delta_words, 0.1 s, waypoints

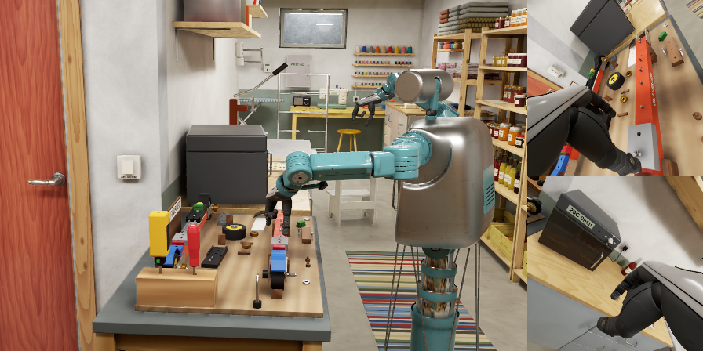R 430 277 2427, -17 98 5, -94 -18 30, 21, tips 15 22 125, 15 72 126, 6 44 74. L 42 474 1523, -7 100 2, 50 5 -86, 52, tips 15 1 124, 15 -90 126, 6 -43 74. Base. Camera 1495, 0 21 98, 100 -1 0

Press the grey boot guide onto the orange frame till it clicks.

R right 0 open 1t500500500i500500499m500500500 L left 38 down 12 away 93 tipaway 1 ccw 12 close 24t500481500i500514500m500500500 B500500500
